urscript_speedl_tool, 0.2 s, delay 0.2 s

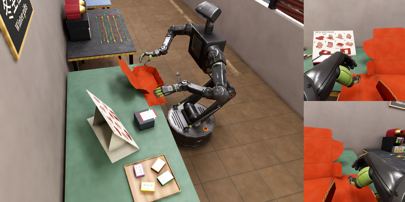R -47 1113 1695, -50 67 -54, -86 -46 23, 30, tips 16 24 124, 21 70 125, 4 69 125, -13 70 122, -27 72 109. L 73 1111 1291, -67 67 31, 70 43 57, 30, tips 15 -24 124, 21 -70 126, 4 -69 126, -13 -69 121, -27 -72 109. Base. Camera 1198, 2 68 73, 100 -3 0

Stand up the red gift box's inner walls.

speedl(in_tool([-0.054, -0.059, -0.084, -0.44, 0.13, -0.56]), a=5) # right
rq_move(174) # right
set_thumb([0.000, 0.000, 0.000]) # right
set_index([0.000, 0.000, 0.000]) # right
set_middle([0.000, 0.000, 0.000]) # right
set_ring([0.000, 0.000, 0.000]) # right
set_little([0.000, 0.000, 0.000]) # right
speedl(in_tool([-0.054, 0.072, -0.084, 0.40, 0.06, 0.57]), a=5) # left
rq_move(176) # left
set_thumb([0.000, 0.000, 0.000]) # left
set_index([0.000, 0.000, 0.000]) # left
set_middle([0.000, 0.000, 0.000]) # left
set_ring([0.000, 0.000, 0.000]) # left
set_little([0.000, 0.000, 0.000]) # left
set_base([0.000, 0.000, 0.00])
